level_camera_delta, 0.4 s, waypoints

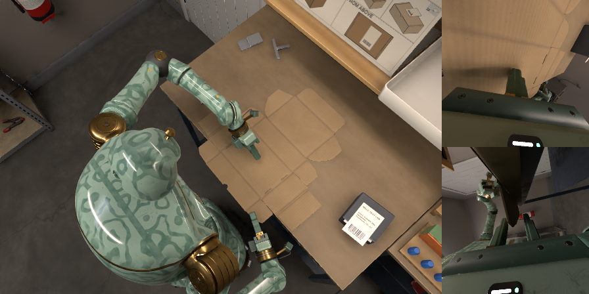R -31 1227 194, -30 0 95, -2 100 0, 33. L -10 1207 411, 42 76 -49, 49 -64 -59, 0. Base. Camera 1225, -11 93 35, 99 12 0

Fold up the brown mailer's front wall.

R492500534500494500467 L502500500500500500500 B500501500
